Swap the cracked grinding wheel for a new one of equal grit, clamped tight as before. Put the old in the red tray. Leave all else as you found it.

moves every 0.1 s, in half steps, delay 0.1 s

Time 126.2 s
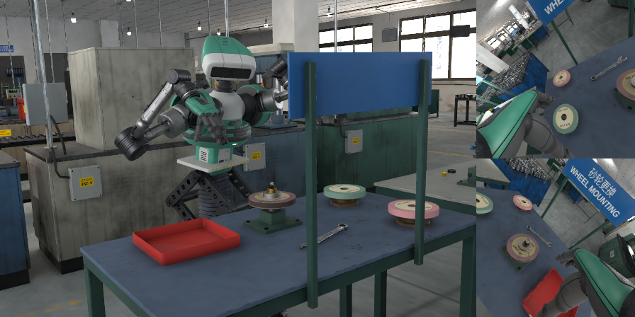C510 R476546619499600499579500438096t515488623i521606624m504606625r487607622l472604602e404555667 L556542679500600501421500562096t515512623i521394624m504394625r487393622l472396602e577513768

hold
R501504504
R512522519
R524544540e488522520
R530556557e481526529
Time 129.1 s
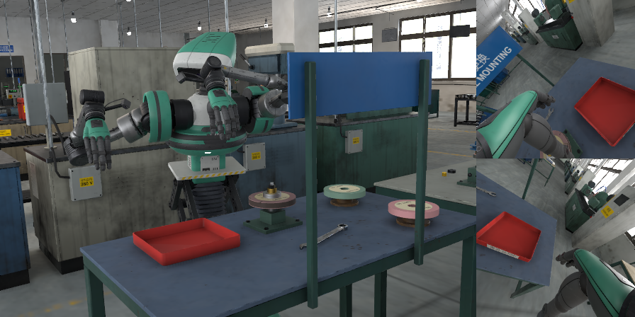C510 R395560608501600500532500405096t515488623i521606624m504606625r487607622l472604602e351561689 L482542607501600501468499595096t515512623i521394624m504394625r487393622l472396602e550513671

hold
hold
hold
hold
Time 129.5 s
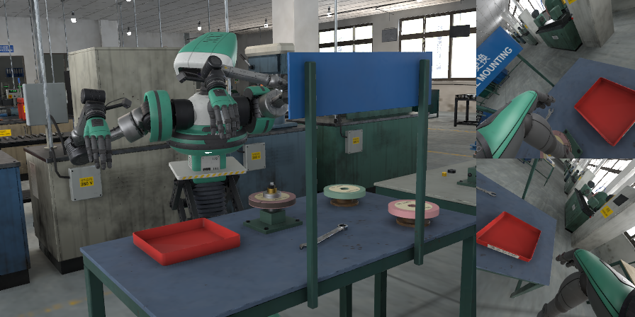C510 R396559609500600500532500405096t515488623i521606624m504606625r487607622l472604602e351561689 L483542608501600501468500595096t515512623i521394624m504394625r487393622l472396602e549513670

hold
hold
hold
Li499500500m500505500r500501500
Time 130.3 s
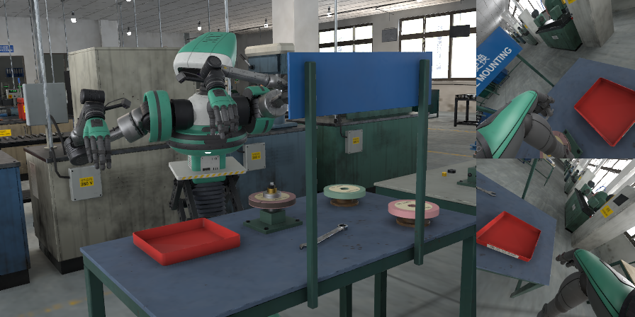C510 R396560608500600500532500405096t515488623i521606624m504606625r487607622l472604602e351561689 L483542607501600501468500595081t515512623i518395624m505438612r488430617l474418609e549513670

Lm501510472r501517462l502529455
Lm500501489r501502481l501505470
Lm500501497l500499492
L500500500500502500500t500498501i500502501r500500495l501500496
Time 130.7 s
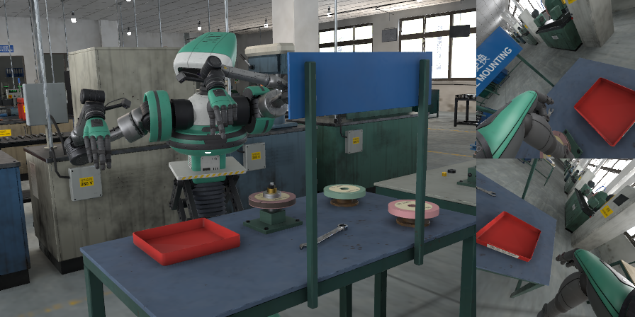C510 R396560608500600500532500405096t515488623i521606624m504606625r487607622l472604602e351561689 L483542607501600501468500595072t515512623i515396624m506456575r490460569l478461562e549513670

L508506503500514500500t500493501i500507501
L517512504500528500500t500488501i500512501
L521514505500546500500t500486501i500513498
L522514507500562500500i500511492
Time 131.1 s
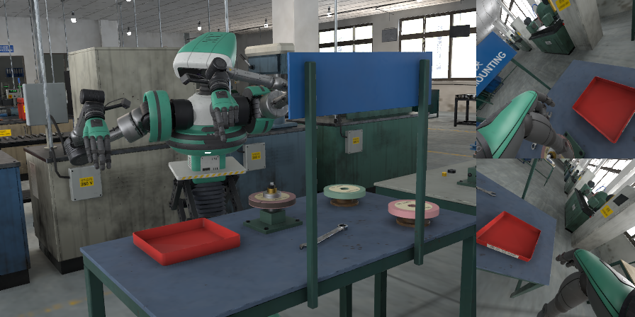C510 R396560608500600500532500405096t515488623i521606624m504606625r487607622l472604602e351561689 L485544608501600501483499598058t515504624i515406626m506457575r490460566l479461560e553515671

L526520507500576500500i500512484
L531524508501584502500t500499497i501511485e565548535
L533526509501588502500t500495493i501510491
L536526510498588501500t500490485i501510497
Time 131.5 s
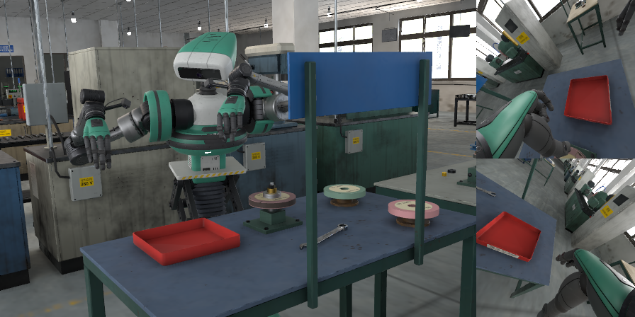C510 R396560608500600500532500405096t515488623i521606624m504606625r487607622l472604602e351561689 L490548609501600501539499592041t515495624i516423609m506457575r490460566l479461560e566524677

L536528510498588501500t500490484i500506499
L536528510500588500500t501491489i501504500
L535528508500590500500t501491495
L535528508500590500500t501494499
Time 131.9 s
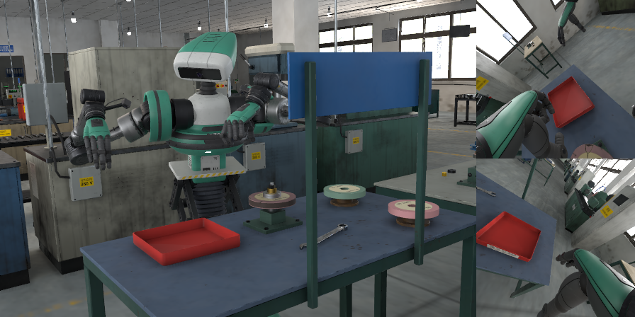C510 R396560608500600500532500405096t515488623i521606624m504606625r487607622l472604602e351561689 L498554612500600500587499549024t516482608i517431608m506457575r490460566l479461560e572534681

L535530508500590500500t500497499i501506498m500500499r500499499l500499499
L536530510499590498500t500503500i499500500r500499500l500499500e466506472
L536530510499590498500t500497499i499499500r500500501e461498470
L535528508499588498500t500493498i500504498m500500499r500500499l500500499e456494468
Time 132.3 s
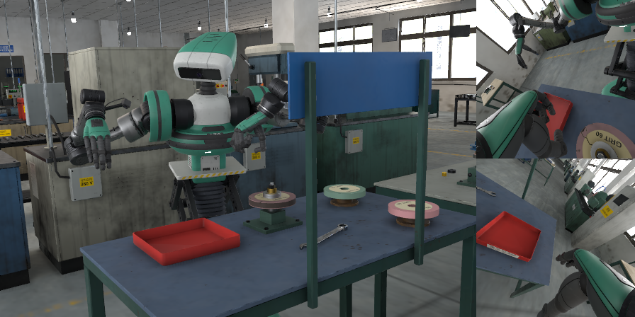C510 R396560608500600500532500405096t515488623i521606624m504606625r487607622l472604602e351561689 L506561614500600500599500484019t517479607i517433607m506457574r490460565l479461559e567539677

L533528509499588498500t500499500i500499500m500500501r500500501l500501500e454482468
L532528511499590498500t501499501m500500501e458462473
L531524509499586498500t500501501r500500501e462446480
L529524508499580498500t500499500l501500500e464432484
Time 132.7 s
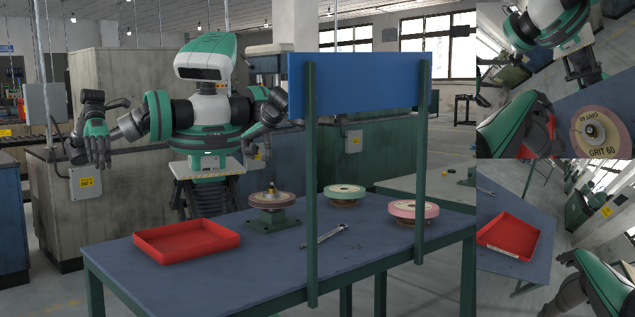C510 R396560608500600500532500405096t515488623i521606624m504606625r487607622l472604602e351561689 L513567616499600500569501427016t517475607i517432607m506457574r490460566l478461559e558535671

L526522507499580498500e460420490
L529522508499582498500e455418494
L526520507499582498500e456434498
L522516507499576498500e466452500
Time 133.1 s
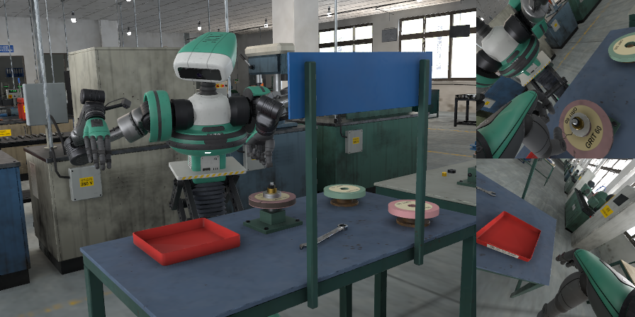C510 R396560608500600500532500405096t515488623i521606624m504606625r487607622l472604602e351561689 L519571617500600500516500401016t517475606i517431607m506457574r490460566l479461559e550520668

L517514506499564498500e482476498
L517512504500550500500e499490503
L512510504500532500500e503496501
L507506502500514500500
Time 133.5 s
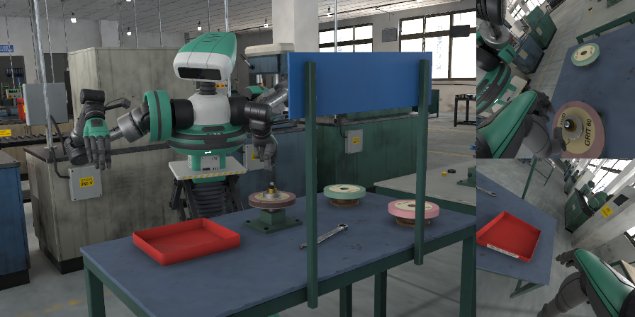C510 R396560608500600500532500405096t515488623i521606624m504606625r487607622l472604602e351561689 L523574618500600500473500404016t517475606i517431607m506457574r490460566l479461559e546513669

hold
hold
L498498501
hold
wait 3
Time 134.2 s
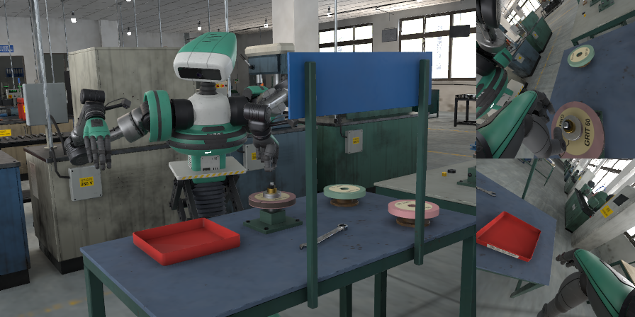C510 R396560608500600500532500405096t515488623i521606624m504606625r487607622l472604602e351561689 L523575618500600500470500405016t517475606i517431607m506457574r490460566l479461559e546513669

L495522504
L492544507501500497500
L494550507
L495542504
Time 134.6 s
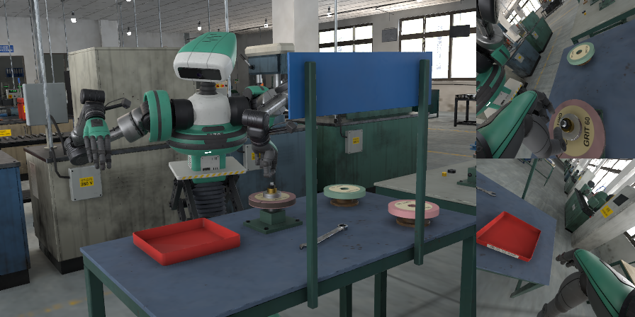C510 R396560609500600500532500405096t515488623i521606624m504606625r487607622l472604602e351561689 L522581619501600501470501405016t517475606i517431607m506457574r490460566l479461559e546515668

L499536503e496510495
L500528500
L500516500
hold
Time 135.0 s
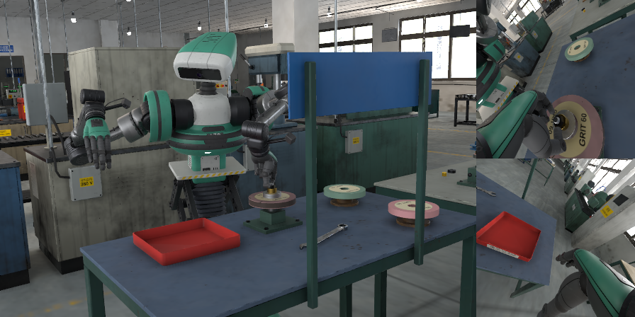C510 R396560608500600500532500405096t515488623i521606624m504606625r487607622l472604602e351561689 L522588619501600501470501405016t517475606i517431607m506457574r490460566l479461559e545518667

hold
hold
L501498502500498500500t500495500i500505500
hold
L500498500500496500500t501496500i501505500
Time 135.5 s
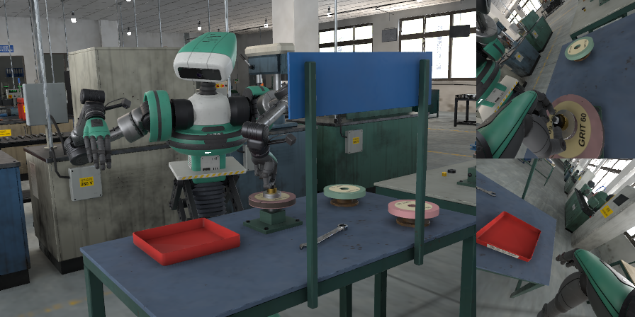C510 R396560608500600500532500405096t515488623i521606624m504606625r487607622l472604602e351561689 L522588620501600501470501404012t517473606i517434608m506457574r490460566l479461559e546518667

Lt500502500i500505500
L500500500500494500500i500505500
L501500502500492500500i500505500
L500500500500488500500i500505500
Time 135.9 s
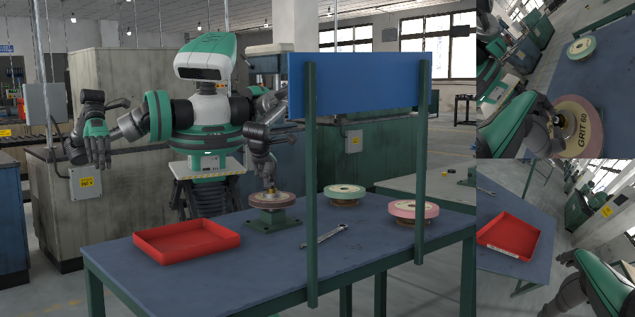C510 R396560608500600500532500405096t515488623i521606624m504606625r487607622l472604602e351561689 L522588619501600501474501403010t517473607i518439608m506457574r490460566l479461559e546519667

L500500500500486500500t500498499i500502499
L499500498500478500500t501493498i501505497m500500498r500500498l500499498
L499500498500468500500t501491497i501507495m500500497r500500497l501500497
L502498499500456500500m500500497r500500497l501500497
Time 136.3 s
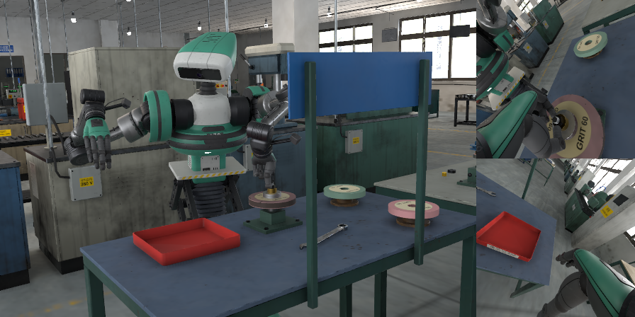C510 R396560608500600500532500405096t515488623i521606624m504606625r487607622l472604602e351561689 L521588619501600501488501401007t517471606i518441608m506457573r490460565l479461558e546520667

L502500499500442500500t502491496i502510495m500500497r500500497l501500497
L502500499500418500500t502489495i502512494m500500497r500500497
L503500501500396500500t503488494i503514493m500500497r500500497l500500498
L504500500500386500500t502487492i503515491m500500497r500500497l500500498
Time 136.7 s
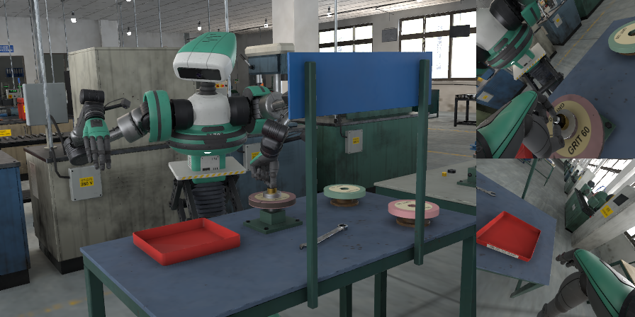C510 R396560608500600500532500405096t515488623i521606624m504606625r487607622l472604602e351561689 L521588618501600501537500407006t516470607i518441608m506457569r490460561l479461555e552523669

L505500502501384502500t503485491i504516490m500500497l500500498
L504500505501384502500i503516490m500500497r500499497l500499498
L505500507500384500500m500500497e591500581
L503498507500384500500e580490587
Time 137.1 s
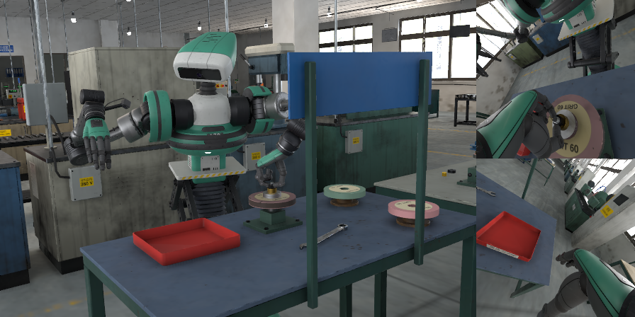C510 R396560608500600500532500405096t515488623i521606624m504606625r487607622l472604602e351561689 L522588617501600501594499467006t516469607i518441608m506457565r490460558l479460552e570523680

L502498510498386501500i502515490m500499498r500499499l500499499e561470581
L500498511499394503500e542454572
L496498512499400503500e520440557
L494498513499416503500i500516490m500499499r499499499l500499499e499432537
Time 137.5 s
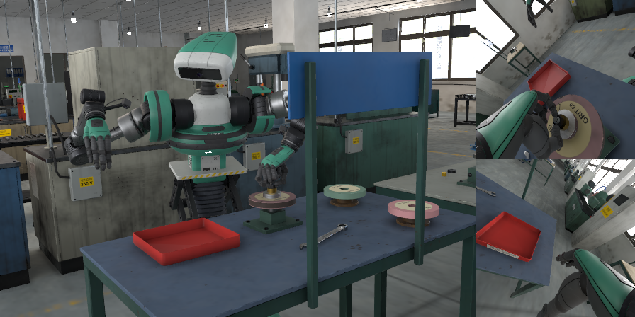C510 R396560608500600500532500405096t515488623i521606624m504606625r487607622l472604602e351561689 L523588617501600501589498547006t514469607i522441609m506456563r490459557l478459551e582517696

L490498512498438501500e481428518
L489500511500452500500e465424503
L489500511502456499500t507486491r500499500
L489500511502456499500e441420492
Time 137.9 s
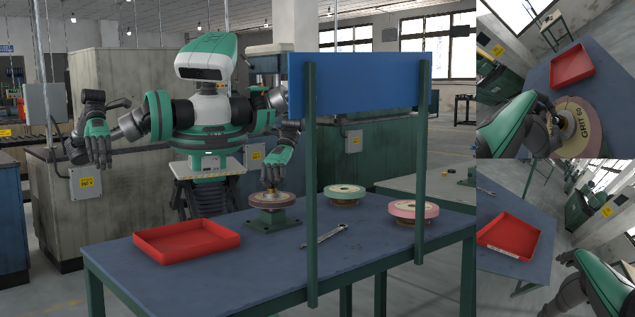C510 R397560608500600500532500405096t515488623i521606624m504606625r487607622l472604602e351561689 L524588617500600501558499581006t514468607i519440609m506455562r490458556l478458551e580503701

L489502511502456499500e455446494
L489502511502454499500e472470494
L489502511502452499500e491494493
L488502509499452498500t506487492e510518492
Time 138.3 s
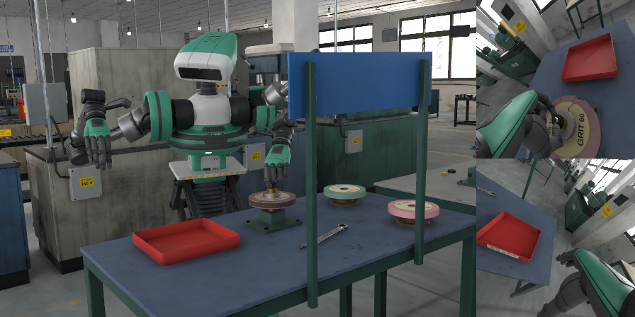C510 R396559608500600500532500405096t515488623i521606624m504606625r487607622l472604602e351561689 L524588618500600501527499596006t516468607i519439610m506455562r490457556l478458550e571492700

L490502508499450498500e520534490
L490502508501430497500e518552474
L490502508501404497500e498552451
L490502508502390499500
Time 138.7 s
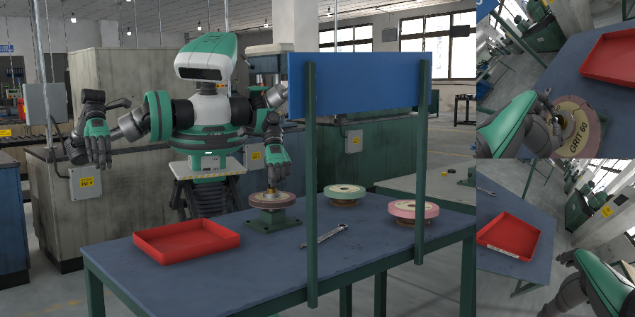C510 R396560608500600500532500405096t515488623i521606624m504606625r487607622l472604602e351561689 L524588618500600501480499598006t517468606i519439610m506455562r490457556l478458550e575499697

L490504508502386499500t503488494
L490504506501386497500e420502426
L490504506501386497500e420512430
L491504505501384497500e427524438
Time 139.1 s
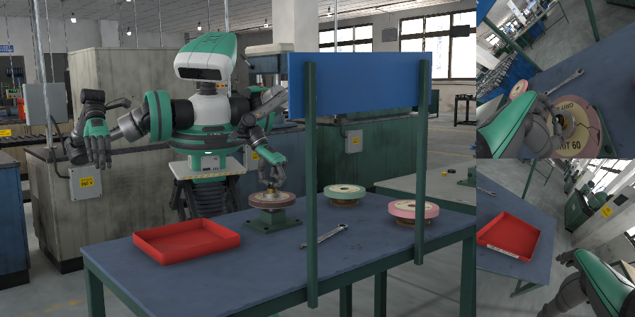C510 R396559608500600500532500405096t515488623i521606624m504606625r487607622l472604602e351561689 L524587619500600500414500550006t519468606i519439610m506455562r490457556l478458550e564503683

L491504505502384499500e434536444
L491504504502386499500e445536457
L493504503504388499500e450536464
L493504503504406499500e463528476
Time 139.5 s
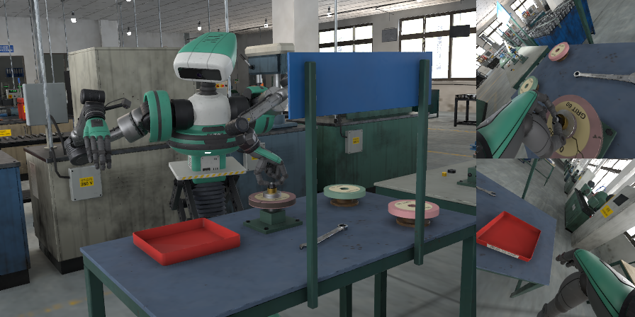C510 R396560608500600500532500405096t515488623i521606624m504606625r487607622l472604602e351561689 L523587619500600500405501468006t520468606i519439610m506455562r490457556l478458550e551508672

L493506503502432499500t500488494i502518488e470514484
Re499498503 L494506502500456500500e465486492
L497504503500478500500
L497504503
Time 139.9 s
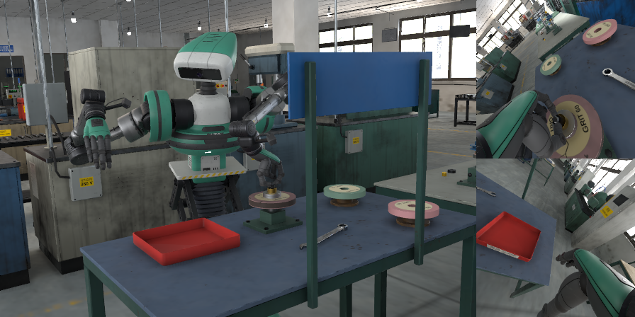C510 R396560609500600500532500405096t515488623i521606624m504606625r487607622l472604602e351561689 L522587619501600500429501429006t520468606i520439609m506455562r490457556l478458550e543510669

hold
hold
L496504501502502499500t500493497i500511494
L498504501501508497500t500499500i500501500
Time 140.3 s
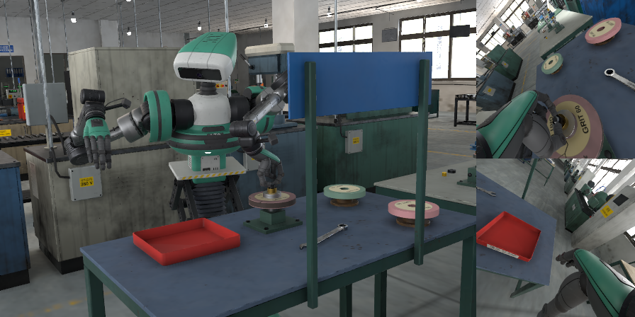C510 R396560608500600500532500405096t515488623i521606624m504606625r487607622l472604602e350561689 L522587619501600501430501429006t520468606i520439609m506455562r490457556l478458550e543509669

L499504503499530498500t500501500i500499500
L499504503500554500500t500502500i501498500e502474510
L501502502500582500500t500503500i501498500e520472518
L503500501500604500500t499503500i500498500e552488525
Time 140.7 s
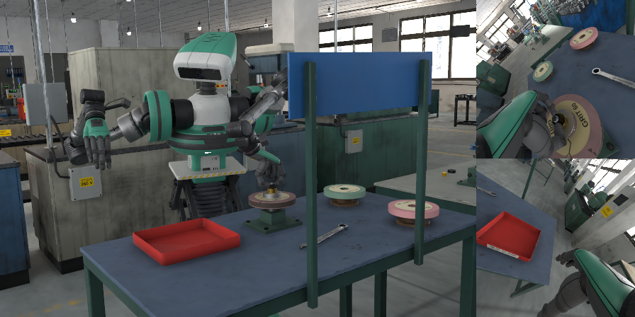C510 R396560608500600500532500405096t515488623i521606624m504606625r487607622l472604602e350561689 L522588620501600501413501451009t520470606i520436610m506455562r490457556l478458550e543507670

L504500500500614500500t498507500i499493498m500501504r500502502l500501501
L503498497500616500500t498504500i498494497m500501506r500501504l501502505
L501496497500616500500t498502500i497496498m500500506r500503505l500502504
L500498500500614500500i498500499m500500506r500501506l501501506
